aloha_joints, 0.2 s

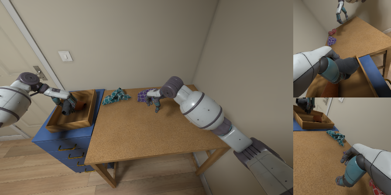R joints 53 36 -39 114 41 -80 20, 672 -103 973, 0 -1 -100, 88 48 0, 56, tips 21 20 153, 30 96 155, 6 96 155. L joints 63 49 -32 65 92 -88 -74, 746 474 952, 0 0 -100, -25 97 0, 10, tips 22 -46 152, 30 -79 154, 6 -74 154. Torso joints 525. Base. Head -6 41. Camera 165 -8 1507, 75 -8 -66, -10 -99 0
[1.108, 0.859, -0.563, 1.140, 1.611, -1.528, -1.286, 0.08, 0.022, -0.046, 0.152, 0.030, -0.079, 0.154, 0.006, -0.074, 0.154, 0.917, 0.625, -0.675, 1.990, 0.718, -1.400, 0.343, 0.47, 0.021, 0.020, 0.153, 0.030, 0.096, 0.155, 0.006, 0.096, 0.155, 0.525, 0.000, 0.000, 0.000, -0.101, 0.720]

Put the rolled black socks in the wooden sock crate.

[1.148, 0.839, -0.567, 1.013, 1.588, -1.539, -1.369, 0.06, 0.022, -0.047, 0.152, 0.030, -0.078, 0.154, 0.006, -0.073, 0.154, 0.917, 0.626, -0.674, 1.990, 0.719, -1.400, 0.343, 0.47, 0.021, 0.020, 0.153, 0.030, 0.096, 0.155, 0.006, 0.097, 0.155, 0.525, 0.000, 0.000, 0.000, -0.102, 0.720]
